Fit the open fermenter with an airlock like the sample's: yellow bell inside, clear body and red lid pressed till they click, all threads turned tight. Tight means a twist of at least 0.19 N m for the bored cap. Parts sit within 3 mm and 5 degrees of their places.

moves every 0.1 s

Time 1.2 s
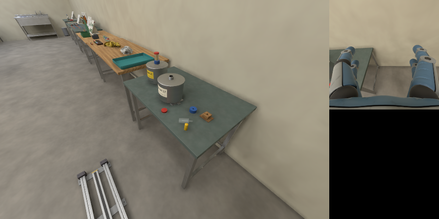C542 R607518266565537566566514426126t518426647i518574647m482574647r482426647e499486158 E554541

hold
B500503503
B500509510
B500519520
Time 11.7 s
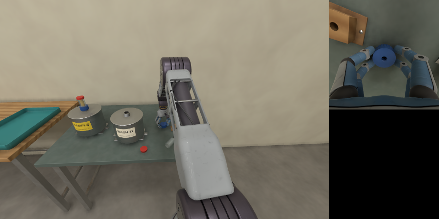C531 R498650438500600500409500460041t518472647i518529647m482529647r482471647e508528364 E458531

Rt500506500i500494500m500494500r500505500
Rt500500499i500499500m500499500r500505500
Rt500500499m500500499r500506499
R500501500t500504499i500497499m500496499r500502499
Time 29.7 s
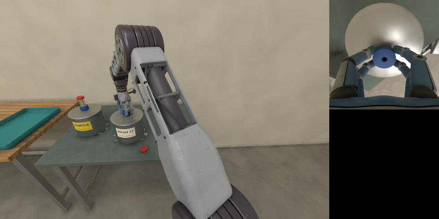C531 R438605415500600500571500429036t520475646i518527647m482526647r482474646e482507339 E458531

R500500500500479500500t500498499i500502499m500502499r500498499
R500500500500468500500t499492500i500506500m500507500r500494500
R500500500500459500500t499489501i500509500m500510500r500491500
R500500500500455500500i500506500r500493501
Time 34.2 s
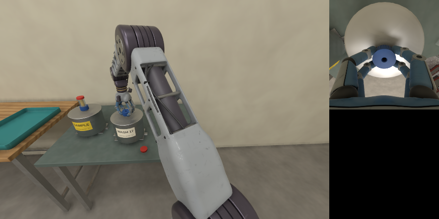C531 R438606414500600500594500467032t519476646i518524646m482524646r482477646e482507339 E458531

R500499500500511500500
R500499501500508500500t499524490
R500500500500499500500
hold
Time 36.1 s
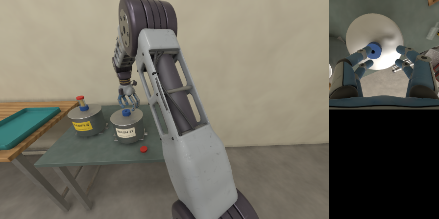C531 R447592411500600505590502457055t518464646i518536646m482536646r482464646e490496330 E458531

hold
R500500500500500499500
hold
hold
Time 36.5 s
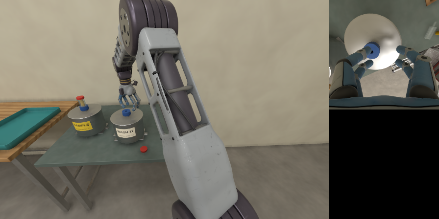C531 R447592411501600505590501457056t518464646i518536646m482536646r482464646e490496330 E458531

hold
hold
hold
R499500500
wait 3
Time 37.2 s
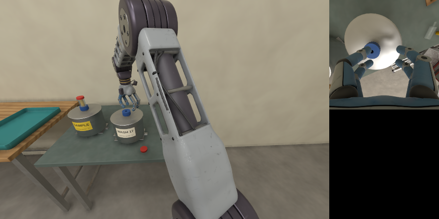C531 R447592411501600505590501457056t518464646i518536646m482536646r482464646e490496330 E458531

R523504493499503497500t500501500i500499500m500498500r500502500
R545509485498505493500
R557515480498506491500t500507500i500489499m500489499r500511499
R554521480497506490500t500501500i500499500m500499500r500501500
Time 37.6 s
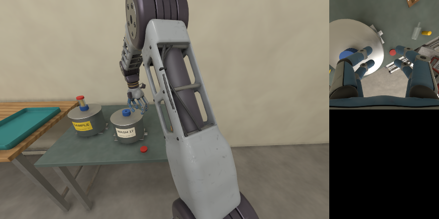C531 R464597405511599502587492451047t518468646i518531646m482530646r482470646e494492327 E458531

R553526481496506489500t500502500i500497500m500496500r500504500
R551529482496505489500i500503501m500503501r500497501
R549533483496505489500t500500501i500501501
R548535484495505490500m500502500
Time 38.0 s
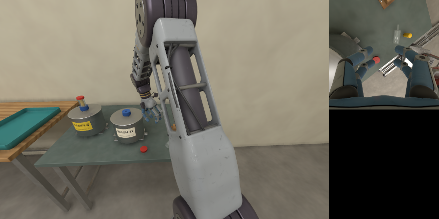C531 R486609397525597495580477445049t518468647i518532647m482532647r482468647e499492328 E458531

R545539484494504490500
R543540485494504491500
R538541487493504492500
R532540490493504493500
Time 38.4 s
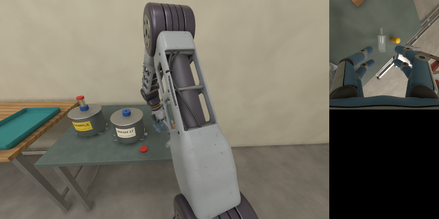C531 R503625391535592484574462444049t518467647i518532647m482532646r482468647e501497336 E458531

R521535493494502495500
R512528496496501496500
R505515498498500498500
R502506500
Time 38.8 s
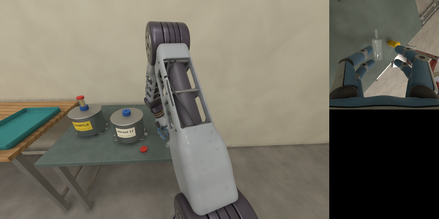C531 R508635389539590479571456445049t518467647i518532647m482532646r482468647e500505344 E458531

hold
hold
R498505500500501500500
R497510500
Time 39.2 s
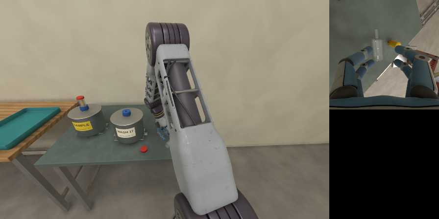C531 R507636389539590478571456445049t518467647i518532647m482532646r482468647e500505345 E458531

R498515500500501500500
R499515500
R500516500
R500515500
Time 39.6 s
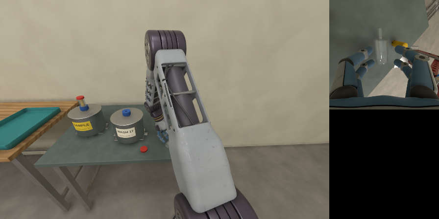C531 R507642389539590478570456444049t518467647i518532647m482532646r482468647e499509348 E458531

R500513500
R500510500
R500506500
R500504500
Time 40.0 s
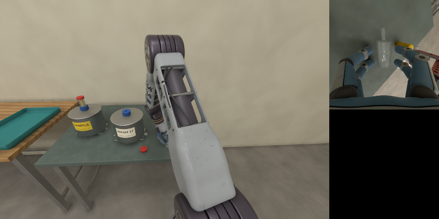C531 R507646389539590478570456444049t518467647i518532647m482532646r482468647e498511350 E458531

R500502500
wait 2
Rt500503500i500498500m500498500r500502500
Rt500506500i500495500m500495500r500506500
Rt500506500i500495500
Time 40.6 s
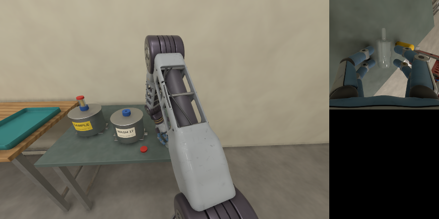C531 R507647389539590478570456444042t518471647i518530647m482530647r482471647e498512350 E458531

Rt500506500i500495500m500495500r500506500
Rt500506500i500495500m500495500r500506500
Rt500506500i500495500m500495500r500506500
Rt500506500i500495500m500495500r500506500
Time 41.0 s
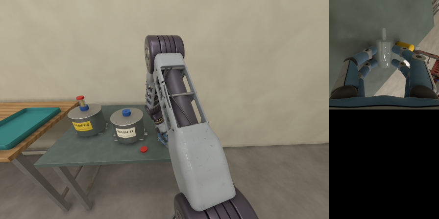C531 R507646389539590478570456444032t518477647i518525647m482526647r482476647e498512350 E458531

Rt500506498i500492498m500493498r500508498
Rt500514494i500478492m500479492r500521492
Rt500523489i500466484m500466485r500532484
Rt500525488i500464482m500464483r500535482
Ri500465483r500534483
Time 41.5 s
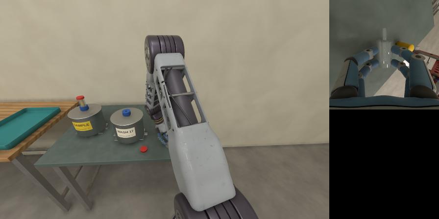C531 R507647389539590478570456444027t518481646i518523646m482524646r482479646e498512350 E458531

Rt500523490r500533484
Rt500522490
hold
Rt500517493i500473489m500472489r500525489
R500501500t500506498i500490497m500490497r500509497
Rt500499500i500501500m500500501r500500501
Rm500501500r500499500
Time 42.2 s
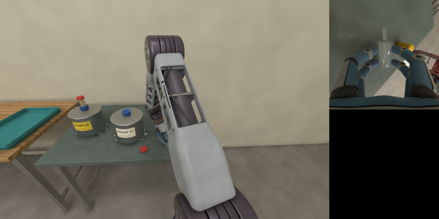C531 R507647389539590478570456444030t518479646i518525647m482526647r482478647e498512350 E458531

hold
Rt500499500i500500499m500500499
Rt500497500i500502500m500502500r500498500
Rm500502500r500497500
hold
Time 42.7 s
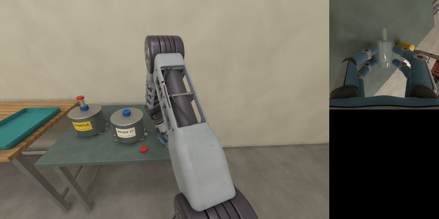C531 R507647389539590478570456444035t518476646i518527646m482528647r482476646e498512350 E458531

Rr500499500
Rm500499500
R501501500m500498500
R501502499
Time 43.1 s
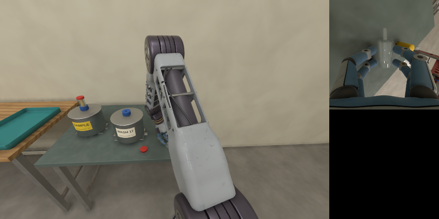C531 R507647389539590478570456444036t518476646i518528647m482528647r482475646e498512351 E458531

R502502499m500498500
R501502499
hold
hold
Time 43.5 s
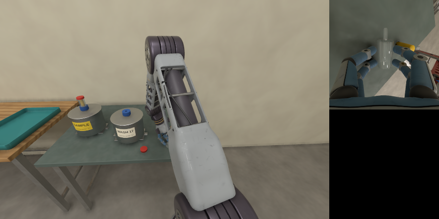C531 R508648388539590478570456444037t518476646i518528647m482527647r482475646e498512351 E458531

Ri500499500m500498500
hold
Ri500499500m500499500
Rt500504501i500501500m500501500r500504501
Ri500501500r500504500
Rt500504500r500501500
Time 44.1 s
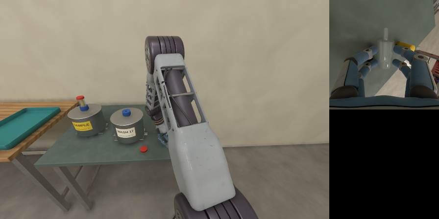C531 R507648388539590478570456444035t518479647i518529647m482528647r482477647e498512351 E458531

Rt500504498i500492498m500491498r500506498
R501500500t500513495i500477493m500477493r500520493
Rt500521491i500465486m500465486r500532486
Rt500524489i500464485m500464484r500535483
Ri500466485
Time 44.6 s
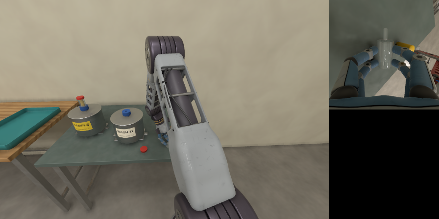C531 R508648388539590478570456444030t518480646i518525646m482525646r482478646e498512351 E458531

hold
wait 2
R500486500502498502500
R498471500504495505500
R492461501505483510500
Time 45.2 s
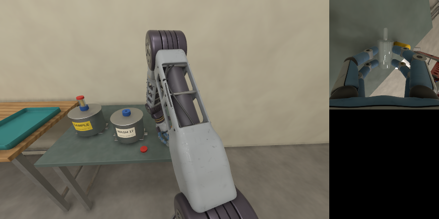C531 R507642388537591482573460445030t518480646i518525646m482525646r482478646e500507347 E458531

R484463504505471514500
R480465505505464515500
R481470505506462514500
R482474505508462511500
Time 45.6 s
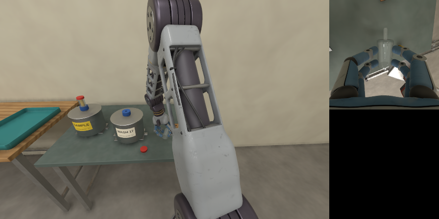C531 R500628391521598503596480483029t518480646i518525646m482525646r482478646e504493332 E458531

R482476505509461509500
R482478505510461506500
R483479504512461504500
R483480504513461502500
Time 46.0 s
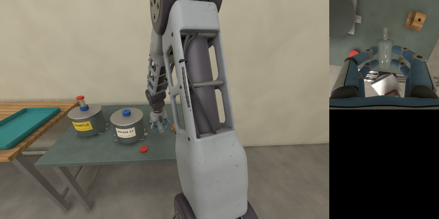C531 R492619394504597524593488535029t518480646i518525646m482525646r482478646e508485320 E458531

R483480504515461499500
R483481505516462496500
R483482504517463495500
R484484504517465493500
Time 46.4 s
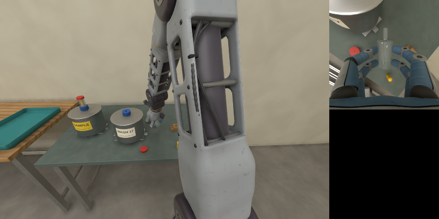C531 R485611396489590543562472574029t518480646i518525646m482525646r482478646e510481311 E458531

R485485504518468492500
R485487504517471492500
R487488503515475492500
R488489503515477491500
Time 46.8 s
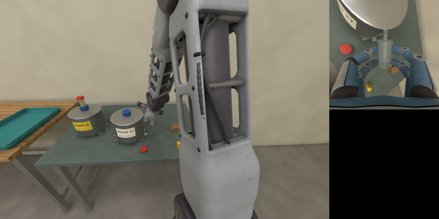C531 R479605398478580556523448582029t518480646i518525646m482525646r482478646e511479308 E458531

R487488504518476489500
R485486505521473487500
R483485505523472484500
R482484506525473482500
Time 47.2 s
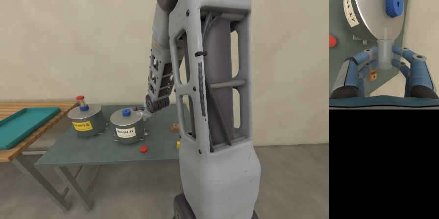C531 R472599401469567567484426566029t518480646i518525646m482525646r482478646e510479306 E458531

R482485506526475481500
R482485506527476480500
R481485506527478478500
R480485507528480478500
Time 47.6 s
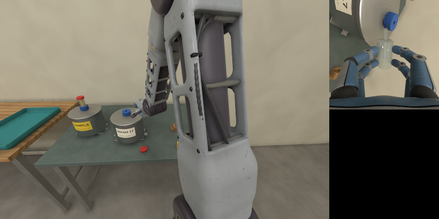C531 R465592404461550577445420524029t518480646i518525646m482525646r482478646e508480308 E458531

R478485507529482477500
R478486508529483476500
R475485507530485476500
R474486509531487476500
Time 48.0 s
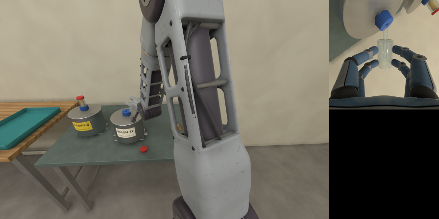C531 R455585407455532584420443478029t518480646i518525646m482525646r482478646e503482312 E458531

R470488510531489476500
R468491512531490476500
R470500510526493479500
R476508509519495483500
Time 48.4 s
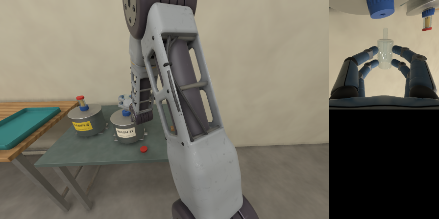C531 R443581412450512586413487452029t518480646i518525646m482525646r482478646e495488320 E458531

R485509505511497490500
hold
hold
R500500500500500500500
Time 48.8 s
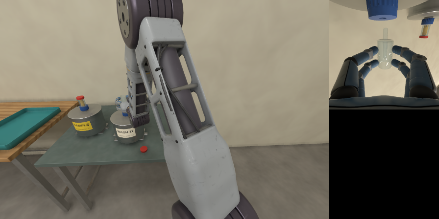C531 R439584413449509586414500449029t518480646i518525646m482525646r482478646e491492324 E458531

hold
hold
R501502500499500497500
R502505500498500494500
R502507501498500495500
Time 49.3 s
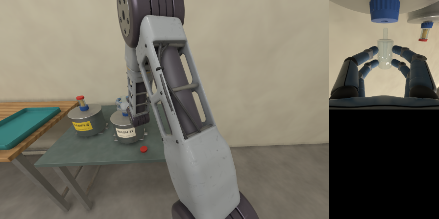C531 R439585413449512585414503449029t518480646i518525646m482525646r482478646e492491324 E458531

R501508501
R500509500
R500509500
R500509500
